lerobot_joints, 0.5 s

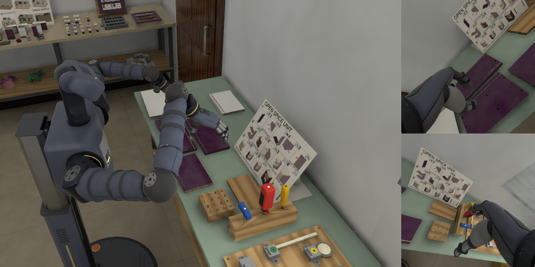R joints 117 35 -78 106 -96 98 -111, 498 -104 1267, 0 0 -100, 100 0 0, 96, tips 15 -12 123, 21 106 124, 4 106 125, -13 107 122, -28 104 102. L joints 110 97 -102 130 72 -67 36, 423 389 1053, 0 0 -100, -100 0 0, 35, tips 15 -20 124, 24 -69 126, 6 -72 125, -10 -40 66, -21 -39 60. Torso joints 718. Base. Camera 321 -1093 2086, 12 77 -63, 99 -15 1
{"right_j1.pos": 117.4, "right_j2.pos": 35.3, "right_j3.pos": -78.0, "right_j4.pos": 105.7, "right_j5.pos": -95.8, "right_j6.pos": 98.3, "right_j7.pos": -110.8, "right_grip.pos": 100, "right_thumb_x.pos": 14.9, "right_thumb_y.pos": -12.0, "right_thumb_z.pos": 123.1, "right_index_x.pos": 21.1, "right_index_y.pos": 105.6, "right_index_z.pos": 124.2, "right_middle_x.pos": 3.9, "right_middle_y.pos": 106.3, "right_middle_z.pos": 125.3, "right_ring_x.pos": -12.6, "right_ring_y.pos": 106.7, "right_ring_z.pos": 121.6, "right_little_x.pos": -28.2, "right_little_y.pos": 104.3, "right_little_z.pos": 102.2, "left_j1.pos": 109.7, "left_j2.pos": 97.2, "left_j3.pos": -101.7, "left_j4.pos": 129.8, "left_j5.pos": 72.5, "left_j6.pos": -66.9, "left_j7.pos": 36.0, "left_grip.pos": 37, "left_thumb_x.pos": 15.2, "left_thumb_y.pos": -20.3, "left_thumb_z.pos": 124.1, "left_index_x.pos": 23.7, "left_index_y.pos": -69.4, "left_index_z.pos": 125.5, "left_middle_x.pos": 6.3, "left_middle_y.pos": -72.0, "left_middle_z.pos": 125.3, "left_ring_x.pos": -9.9, "left_ring_y.pos": -39.8, "left_ring_z.pos": 66.2, "left_little_x.pos": -21.0, "left_little_y.pos": -39.1, "left_little_z.pos": 60.2, "t1.pos": 717.7, "forward.pos": 0.0, "left.pos": 0.0, "turn_left.pos": 0.0}

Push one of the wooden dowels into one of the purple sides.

{"right_j1.pos": 117.4, "right_j2.pos": 35.2, "right_j3.pos": -78.0, "right_j4.pos": 105.7, "right_j5.pos": -95.8, "right_j6.pos": 98.3, "right_j7.pos": -110.8, "right_grip.pos": 100, "right_thumb_x.pos": 14.9, "right_thumb_y.pos": -12.0, "right_thumb_z.pos": 123.1, "right_index_x.pos": 21.1, "right_index_y.pos": 105.6, "right_index_z.pos": 124.3, "right_middle_x.pos": 3.9, "right_middle_y.pos": 106.3, "right_middle_z.pos": 125.3, "right_ring_x.pos": -12.6, "right_ring_y.pos": 106.7, "right_ring_z.pos": 121.6, "right_little_x.pos": -28.2, "right_little_y.pos": 104.3, "right_little_z.pos": 102.2, "left_j1.pos": 105.0, "left_j2.pos": 99.1, "left_j3.pos": -109.0, "left_j4.pos": 128.5, "left_j5.pos": 64.6, "left_j6.pos": -56.8, "left_j7.pos": 36.6, "left_grip.pos": 20, "left_thumb_x.pos": 15.3, "left_thumb_y.pos": -27.6, "left_thumb_z.pos": 124.2, "left_index_x.pos": 23.7, "left_index_y.pos": -58.6, "left_index_z.pos": 125.6, "left_middle_x.pos": 6.3, "left_middle_y.pos": -62.4, "left_middle_z.pos": 125.3, "left_ring_x.pos": -9.9, "left_ring_y.pos": -39.8, "left_ring_z.pos": 66.3, "left_little_x.pos": -21.5, "left_little_y.pos": -38.4, "left_little_z.pos": 60.2, "t1.pos": 717.5, "forward.pos": 0.0, "left.pos": 0.0, "turn_left.pos": 0.0}
